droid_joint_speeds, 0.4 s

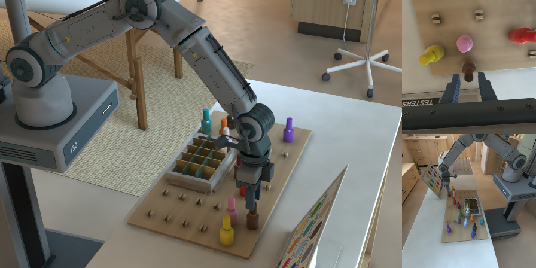R joints 2 54 -6 84 8 42 -6, 650 -68 98, 0 0 -100, 10 100 0, 32. Torso joints 533. Base. Camera 897 -1148 1043, -27 78 -56, 95 31 -3

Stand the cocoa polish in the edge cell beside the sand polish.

[0.01, 0.08, 0.01, -0.02, 0.00, -0.06, 0.00, 0.71, 0.000, 0.000, 0.000, 0.000]
